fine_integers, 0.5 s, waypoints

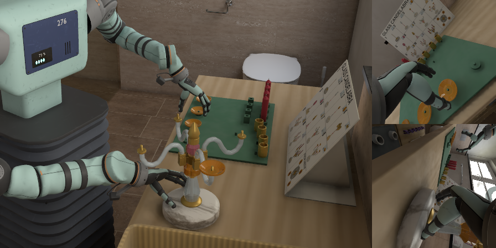R 468 35 36, 80 14 -59, -12 99 8, 79, tips 3 -6 103, 13 87 104, 3 85 105. L 270 414 72, 0 0 -100, -94 -33 0, 72, tips 13 3 105, 20 -82 105, 6 -81 105. Base. Camera 1036 -834 818, -47 74 -48, 84 55 2
46835,3528,3608,-840,21985,1496,7944,255,-611,10321,1281,8719,10410,273,8465,10548,27024,41383,7230,25640,-18112,15,7185,1278,287,10454,1989,-8171,10535,579,-8143,10548,0,0,0

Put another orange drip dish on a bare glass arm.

46848,3457,2967,-857,22084,1415,7838,1250,-621,10455,1782,8548,10507,310,8437,10545,27185,41498,2945,25635,-18110,5,7190,1278,248,10456,1986,-8190,10535,575,-8158,10548,15,-10,-3
